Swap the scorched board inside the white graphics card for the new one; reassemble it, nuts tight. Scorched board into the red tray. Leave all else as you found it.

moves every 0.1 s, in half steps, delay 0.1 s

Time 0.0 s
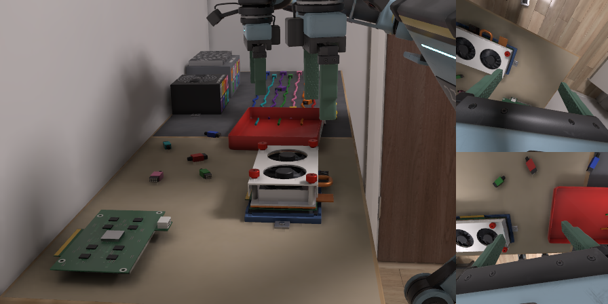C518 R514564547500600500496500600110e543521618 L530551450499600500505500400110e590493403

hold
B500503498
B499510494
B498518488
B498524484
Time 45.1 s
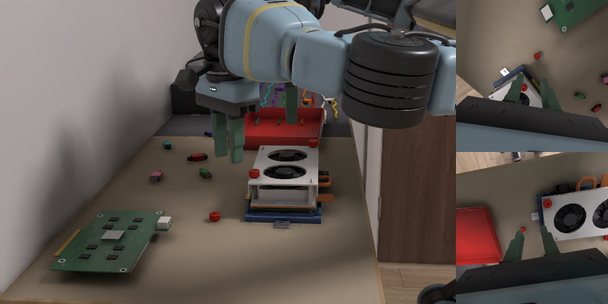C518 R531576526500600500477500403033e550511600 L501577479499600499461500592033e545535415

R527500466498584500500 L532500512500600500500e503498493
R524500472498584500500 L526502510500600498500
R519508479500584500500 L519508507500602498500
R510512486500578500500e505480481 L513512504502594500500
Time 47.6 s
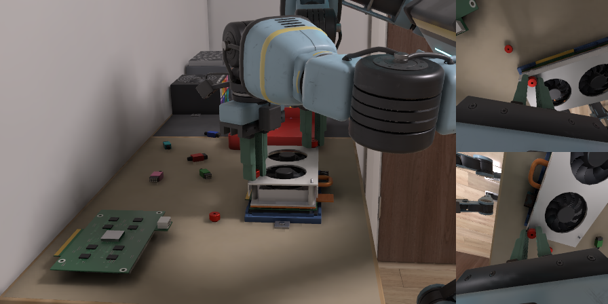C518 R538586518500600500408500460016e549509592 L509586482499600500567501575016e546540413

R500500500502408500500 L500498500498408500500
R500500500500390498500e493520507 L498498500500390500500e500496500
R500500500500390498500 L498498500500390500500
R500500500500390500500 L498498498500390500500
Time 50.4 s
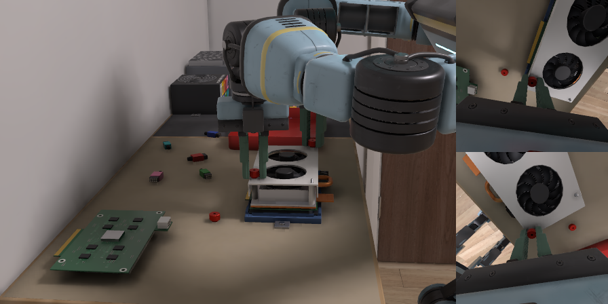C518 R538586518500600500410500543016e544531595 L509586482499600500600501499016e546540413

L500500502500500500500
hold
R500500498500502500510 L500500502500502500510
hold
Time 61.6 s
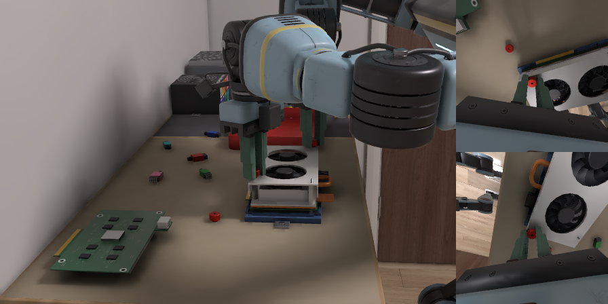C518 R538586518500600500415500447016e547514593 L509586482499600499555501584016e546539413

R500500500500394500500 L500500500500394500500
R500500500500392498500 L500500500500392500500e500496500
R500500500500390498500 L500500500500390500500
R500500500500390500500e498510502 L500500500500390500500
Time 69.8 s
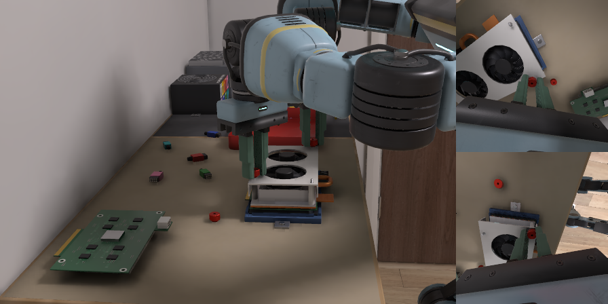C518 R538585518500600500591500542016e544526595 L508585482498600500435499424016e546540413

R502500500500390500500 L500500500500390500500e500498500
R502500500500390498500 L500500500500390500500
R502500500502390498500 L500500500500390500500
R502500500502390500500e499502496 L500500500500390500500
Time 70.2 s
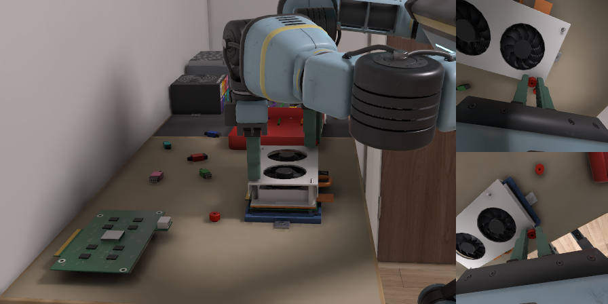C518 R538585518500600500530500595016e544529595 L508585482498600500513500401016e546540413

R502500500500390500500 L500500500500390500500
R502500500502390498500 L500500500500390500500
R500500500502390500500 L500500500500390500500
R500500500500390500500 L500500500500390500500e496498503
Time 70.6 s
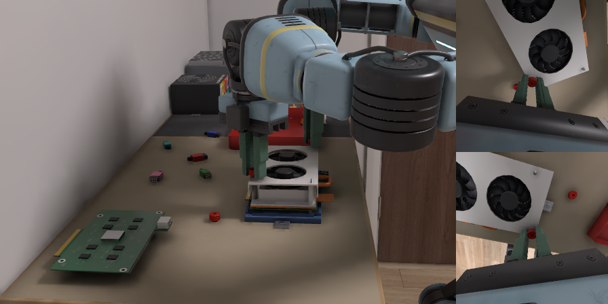C518 R538585518500600500458500591016e544529595 L509585482499600500576501435016e546540413

R500500500500398500500e500502500 L500500500500398500500
R500500500502436500500 L500500500500436500500
hold
hold
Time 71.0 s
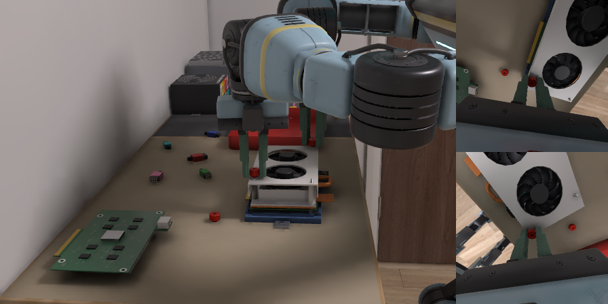C518 R538585517500600500410500544016e544530595 L509585482499600500600501498016e546539413

R500500500500500500500
hold
R500500500500500500510 L500500500500500500510
hold
hold
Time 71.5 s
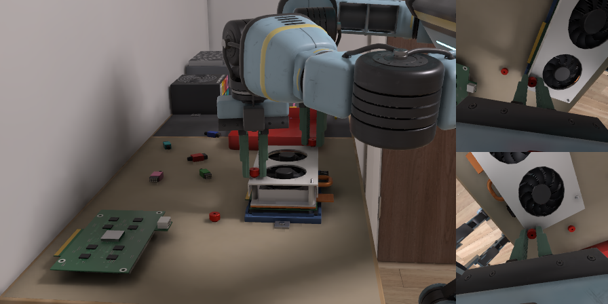C518 R538585517500600500409500542024e544530595 L509585482499600500600501500019e546539413

hold
R500500500500508500500 L500500500500508500500
R500500500500546500500 L500500500500546500500
R500500500500588500500 L500500500500588500500
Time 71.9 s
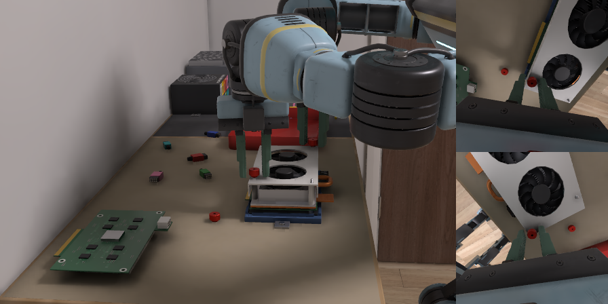C518 R538585517500600500410500544026e544530595 L509585482499600500600501497026e546539413

R500500500500606500500 L500500500500606500500e500496500
R500500500500610500500 L500500500500610500500
R500500500500612502500e500490502 L500500500500610500500
R500500500500612502500 L500500500500612500500e500496500
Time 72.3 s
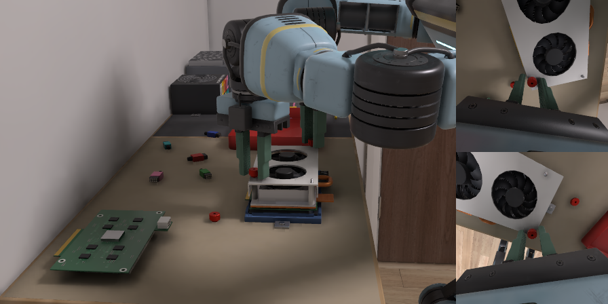C518 R538585517500600500474500596026e544529595 L508585482498600500565501424026e546540413

R502498500498610500500 L500498500500610500500
R500498500498608500500 L498496500500608500500
R500506502500608500500 L500506500500610498500e498502502
R498500500500610500500 L498500500500610500500
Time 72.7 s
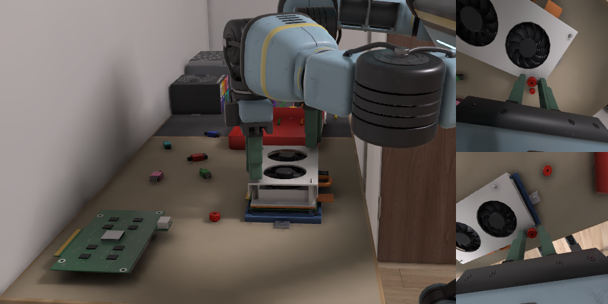C518 R538585518500600500554500584026e544527595 L508585482499600500487500401026e546539413

R500498500500610500500 L500500498500610500500
R500498500500610502500 L502500500500610500500e500496500
R502500500498610502500 L500500500500610500500
R502500500498610500500e502488502 L500500500500610500500
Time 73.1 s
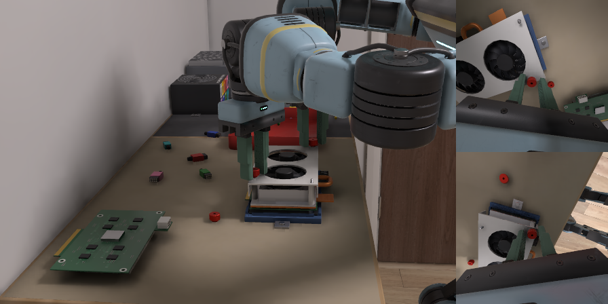C518 R538585518500600500599500516026e544525595 L508585482499600500417499444026e546538413

R500500500500610500500 L500500500500610500500
R498500500500610500500 L500500500500610500500e500498500
R500500500500610500500 L500500500500610500500
R500500500500610500500e504484499 L500500500500610500500e500496500
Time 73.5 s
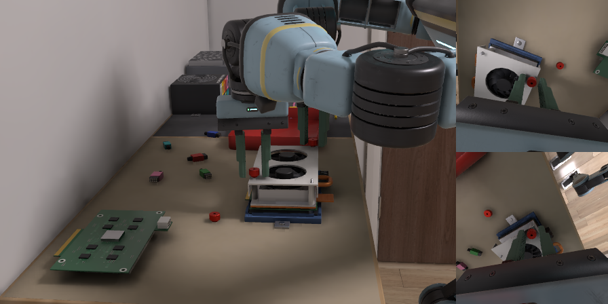C518 R538585518501600500578500437026e545523595 L508585482499600500403499524026e546538413

R500500500500610502500 L500500500500610500500
R500500500500610502500 L500500500502610500500
R500500500500610500500 L500500500502610500500e500498500
R500500500498610500500 L500500498500610500500
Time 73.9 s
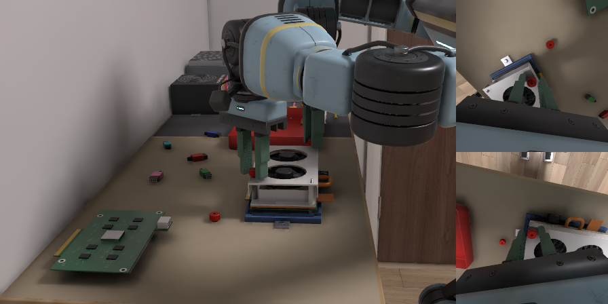C518 R538585518500600500506500400026e545520594 L508585482499600500453499588026e546538413

R500500500498610500500e503484495 L500500500500610500500
R500500500500602500500 L500500502500602500500
R500500500500564500500 L500500500500564500500
R500500500
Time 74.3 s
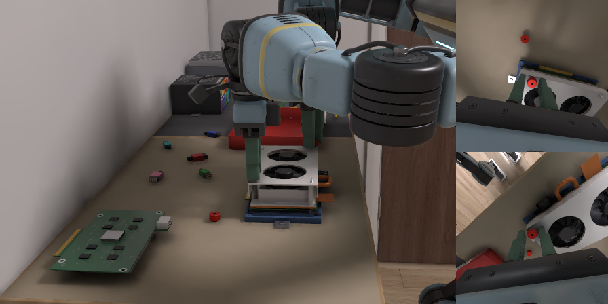C518 R538585518500600500435500424026e546517594 L508585482499600500527500596026e546539413

hold
R500500500500500500483 L500500500500500500483
Le500492500
hold
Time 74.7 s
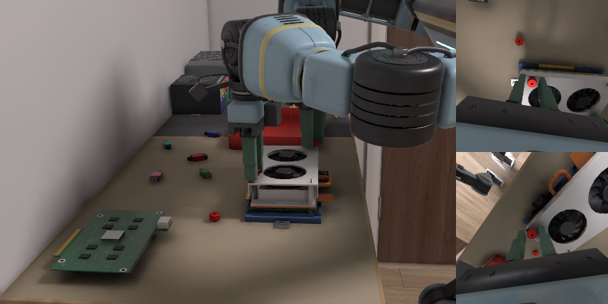C518 R538585518500600500432500427026e546517594 L508585482499600500531500595022e546539413

hold
R500500500500492500500 L500500500500492500500
R500500500502454500500 L500500500500452500500
R500500500502412500500 L500500500500412500500
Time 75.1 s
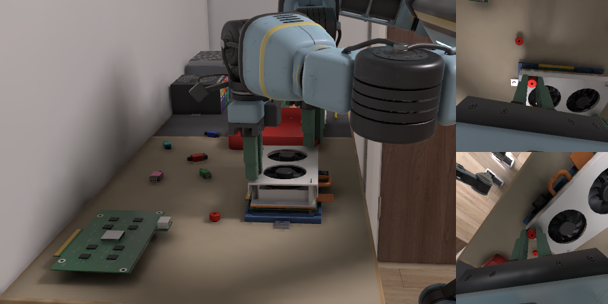C518 R538585518500600500437500422016e546518594 L508585482499600500524500597016e546538413

R500500500500394500500 L500500500500394500500
R500500500500390500500e498510502 L500500500500390500500e500496500
R500500500500390500500 L500500500498390500500
R500500500500390498500 L500500500498390500500
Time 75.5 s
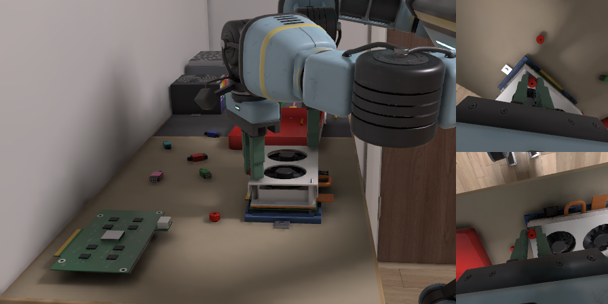C518 R538585518500600500512500401016e545521595 L508585482499600500447499585016e546538413

R500500500502390498500 L500500500500390500500
R500500500500390500500e498508500 L500500500500390500500e498496502
R500500500500390500500 L500500500500390500500
R500500500500390500500 L500500500500390500500
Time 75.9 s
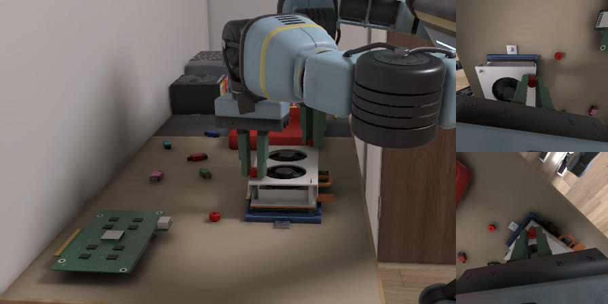C518 R538585518500600500581500442016e545523595 L509585482499600500402499518016e546538413

R500500500500388500500 L500500500500390500500
R500500500500390500500 L498500500500390500500e500496500
R500500500502390500500 L498500500500390500500
R500500500502390500500e498502498 L498500500500390500500
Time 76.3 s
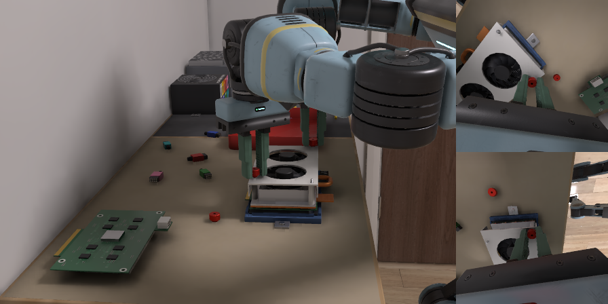C518 R538585518500600500599500511016e544526595 L509585482499600500415499448016e546538413

R500500500500390500500 L498500500500388500500e500500500
R500500500500388498500 L498500500500388500500
R500500500502388498500 L498500500500390500500
R502500500502390500500 L500500498500390500500
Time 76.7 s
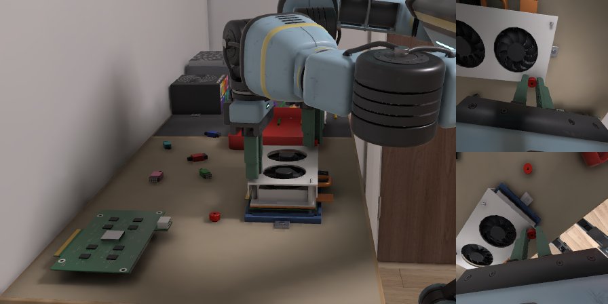C518 R538585518500600500558500582016e544526595 L508585482498600500482500402016e546538413

R502500500500392500500 L500500498500390500500e500498500
R502500500502390498500 L500500498500390500500
R500500500502390500500 L500500500500390500500
R500500500500390500500 L500500500500390500500e498500502
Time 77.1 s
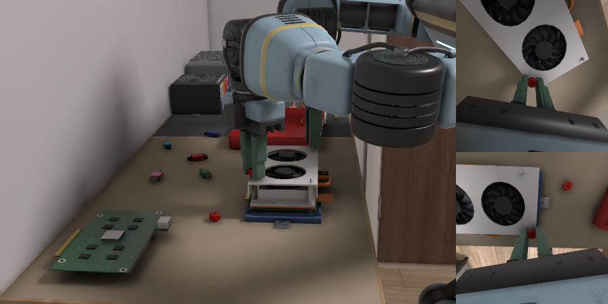C518 R538585518500600500468500595016e544530595 L508585482498600500569501427016e546539413

R500500500500390500500 L500500498500390500500
R500498500502396500500e500498498 L500498498500398500500
R500496500502436500500 L500496498500436498500
R500494500 L500494498
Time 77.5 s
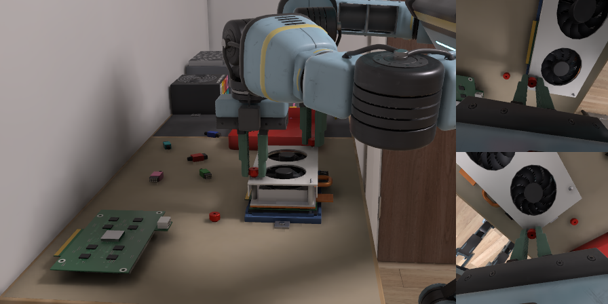C518 R538585518500600500414500551016e544531595 L508585482499600500599501490016e546539413

L500496500498496500500
R500498500500500500500 L500498500
hold
hold
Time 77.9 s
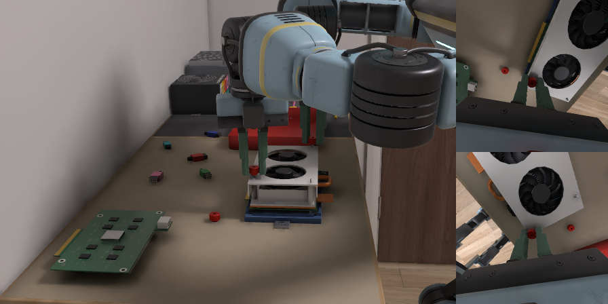C518 R538584518500600500409500542016e544530595 L508584482499600499600501500016e546539414

R500492500 L500492500
R500484502500508500500 L498484500500508500500
R501478510500542500500 L492478503500544500500
R501476522500580500500 L483476509500580500500e494484513
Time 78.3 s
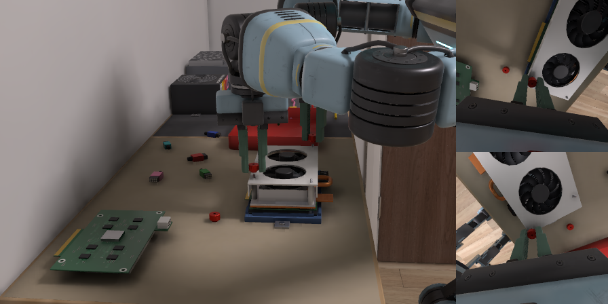C518 R538583518500600500410500545016e544529595 L508583482499600499600501498016e546538414

R500484540498598500500 L468482517502598500500e486484530
R500494555498600500500 L455494523502600500500e483492539
R499506563500598500500 L449510526500598500500e482500545
R501516561500596498500 L449522524500596500500e483506547
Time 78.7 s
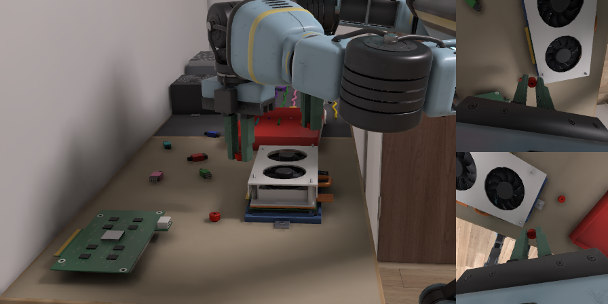C518 R538579526500600500458500591016e547526603 L502579485499600500576501436016e543535420

R500532544500596500500 L462536518500598502500e489516534
R500552528500600500500 L481554509500600502500e496526515
R500560512500600500500 L494558503500602500500e500524502
R500556502500600500500 L498554500500602500500e502522498
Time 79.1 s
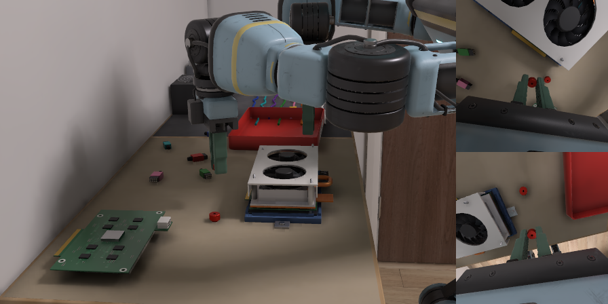C518 R538588536501600500540500592016e550530613 L494589489499600499503499400016e541540427

R500548500500600502500 L500544500502600500500e502518498
R500542500500602502500 L500540500500600500500e502518500
R500534500498602500500 L500532500500600500500e500514502
R500526500498596500500 L502524500500596500500e500508500
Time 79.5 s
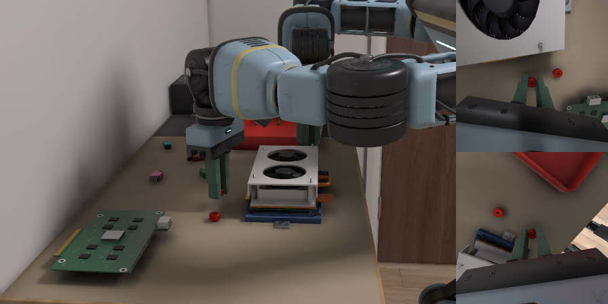C518 R538598536500600500592500538016e550535613 L493598489499600500432499426016e541544427

R500518500500562502500 L500518500500562500500e502504498
R500512500500522500517 L500512500500524500517
R500506500500504500500
hold
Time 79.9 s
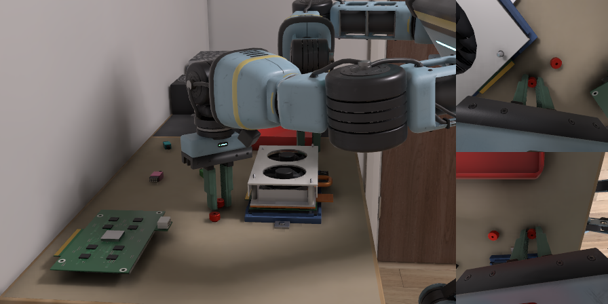C518 R538602536500600500600500502022e550536613 L494602489499600500410499456017e541544427

L500500500
hold
hold
R500478500 L500478500
R500456500500494500506 L500456500500496500500
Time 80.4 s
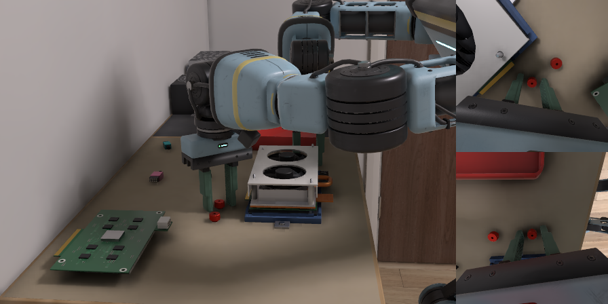C518 R538602536500600500600500502033e550536613 L494602489499600500410499456033e541545427

R500442500500468500500 L500438500500478500500
R500434502500440500500 L502428500500460500500
R497422508500430500500 L517416506500452500500
R493410521502428500500 L538412513500450500493e503454492
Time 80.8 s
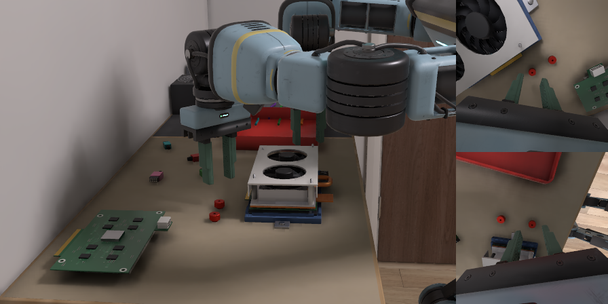C518 R538586537500600500592501538039e551528614 L495585490499600500424499435033e541537426

R488414542502426498500 L570440524500450500500
R482426559500426498500e531474544 L596474533500450500500
R481446563500426500500e533480546 L596496533500450498500
R482458559500426500500 L585502528500450498500
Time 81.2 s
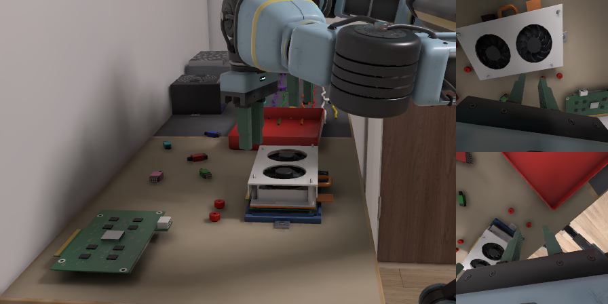C518 R534569549500600499558501582039e557522623 L513576495498600500454499411026e542532423

R485468549502426500500 L564510521500450498500
R487476536502430500500 L542514514500452498500
R495488519502458500500 L521510507500470498500
R499496504500486500500
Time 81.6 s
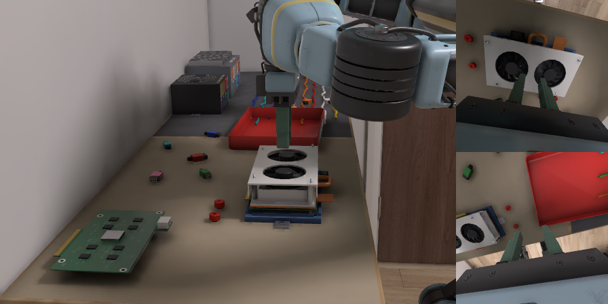C518 R532564557500600500515500599039e561523627 L523578498499600500484499401026e542534423

hold
R500502500
L500504500
L500518500
L498534500
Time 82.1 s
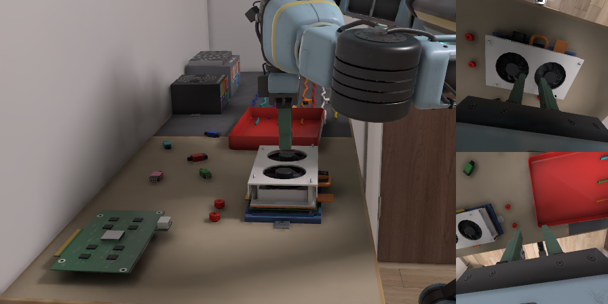C518 R532564557500600500514500599039e561523628 L523578498499600500484500401026e542534423

L498538500
L500534502500500502500
L500524500
L500514500
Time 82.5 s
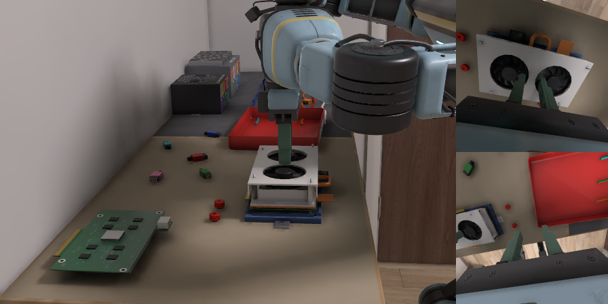C518 R532564557500600500514500599039e561523628 L523586499499600500484500401026e542538423

L500506500
hold
L500500500500500500483
hold
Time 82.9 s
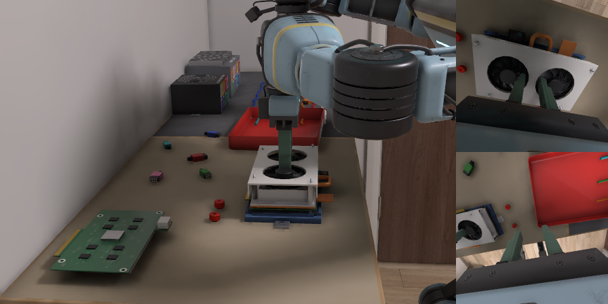C518 R532564557500600500514500599039e561523628 L523588499498600500484500401026e542539423

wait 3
L500500500500500500496
L500500500500500500504
hold
hold
L500492500
L500482500
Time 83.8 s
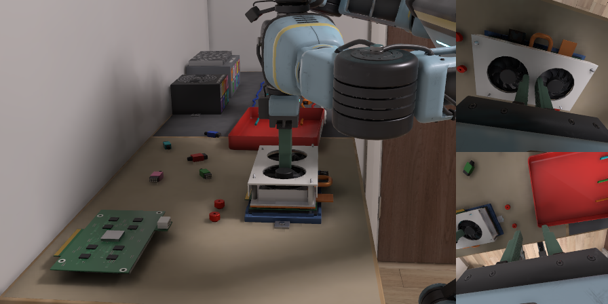C518 R532564557500600500514500599039e561523628 L523588499498600500484500401013e542539423

L500464500e500476500
L500452500e500470500
L500446500e500468502
L500452500
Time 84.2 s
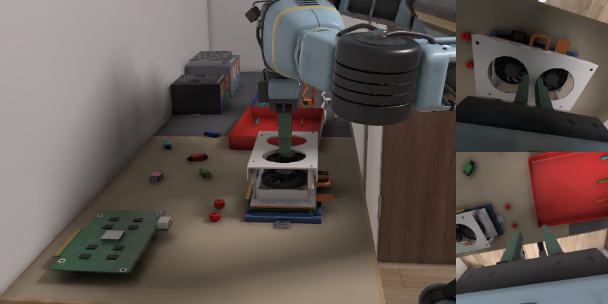C518 R532564557500600500514500599039e561523628 L523579498498600500484500401013e542535423

L500470500
L500492500
hold
hold
L484500472
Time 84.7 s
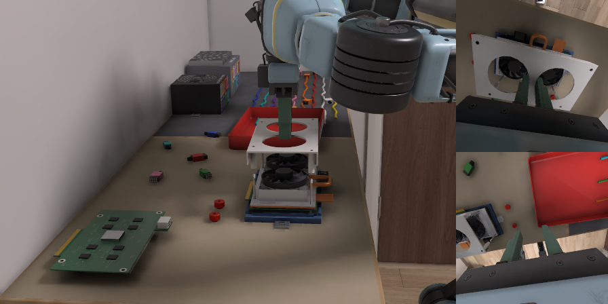C518 R532564557500600500514500599039e561523628 L523574498498600500484499401013e542531423

L465500440
L454498420
L451498412
L449498410
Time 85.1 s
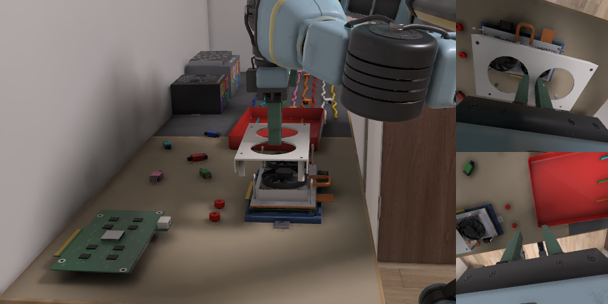C518 R532564557500600500514500599039e561523628 L515574485498600500484500401013e547533413

L449500410e526500454
L449500410500500500500e524494460
L449498410
L449498410
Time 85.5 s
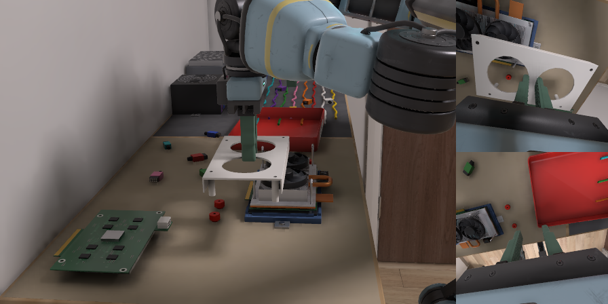C518 R532564557500600500514500599039e561523628 L503574466499600500484500401013e552532404

L451504412
L454518418
L459540427
L473564453
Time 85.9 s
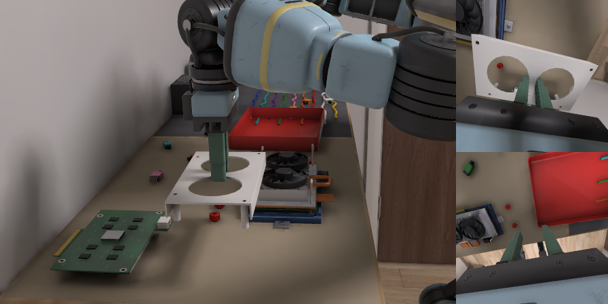C518 R532564557500600500514500599039e561523628 L493575449499600500484499401013e554534401

L487576480e505528493
L497568496e503522495
L500550500e502518498
L500530500
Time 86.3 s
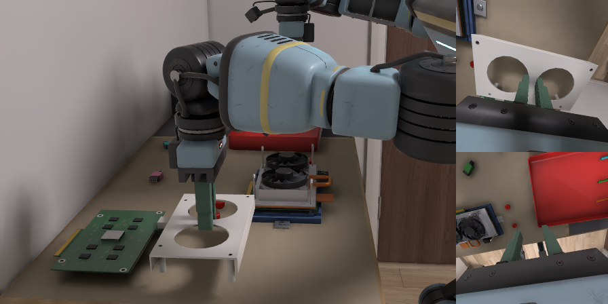C518 R532564557500600500514500599039e561523628 L490591443499600499484499401013e555540399

L500516500500500500513
L500506502
hold
hold
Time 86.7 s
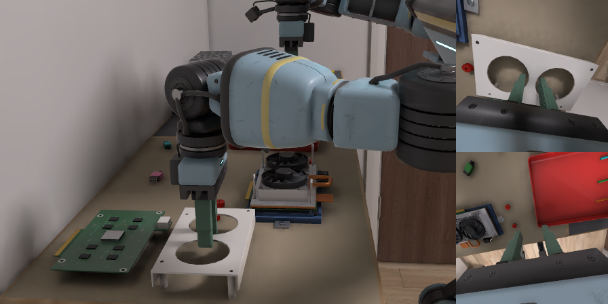C518 R532564557500600500514500599039e561523628 L490595443499600499484499401026e555541399

hold
hold
L500482500
L500464500500502500500
L500454500500516500500
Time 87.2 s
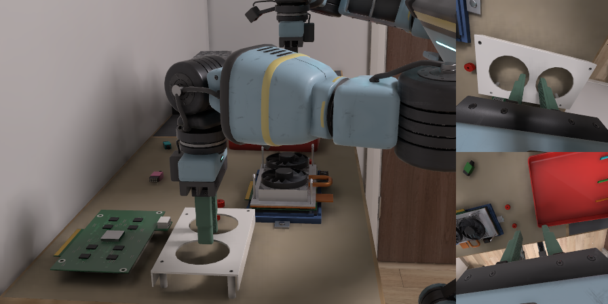C518 R532564557500600500514500599039e561523628 L489592443499600499484499401026e555541399

L502454502500530500540
L506446511500536500540
L513444522500538500540
L522458539500538500540e493478509
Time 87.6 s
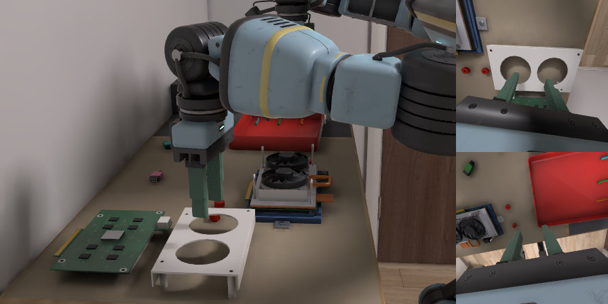C518 R532564557500600500514500599039e561523628 L491581444499600499462499407057e555537399

L530478554500536498540e495484509
L535492562500536498531
L537498561500538500500
L535500562500536500500
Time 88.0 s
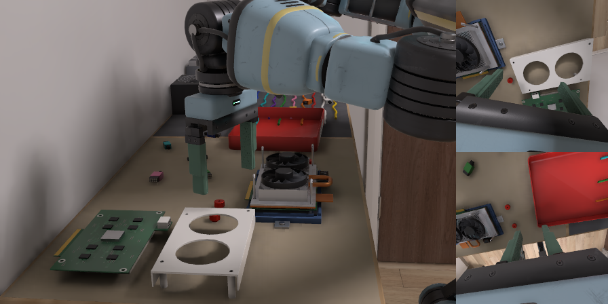C518 R532564557500600500514500599039e561523628 L499576458499600499435498424110e553534402

L536502564500536500500
L536500564500538500500
L535500562500536500500
L537500561500536498500e485496524
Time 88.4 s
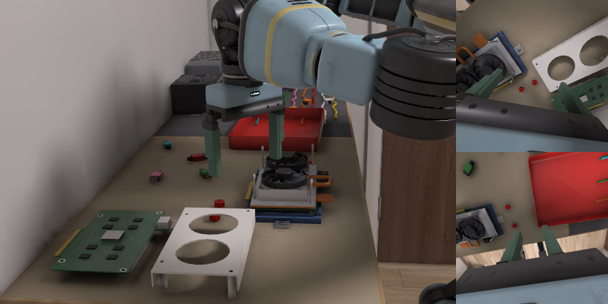C518 R532564557500600500514500599039e561523628 L507576471498600499416498445110e550534407

L537500561502538498500e484492529
L535500562502538500500
L535502562500536500500
L535502562500536500500
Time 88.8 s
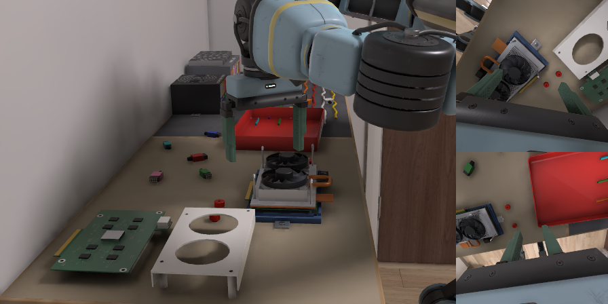C518 R532564557500600500514500599039e561523628 L514577483499600500405499468110e547533411

L533500558500536500500
L530504550500536500500
L524508541500538500500
L516514528502538500500
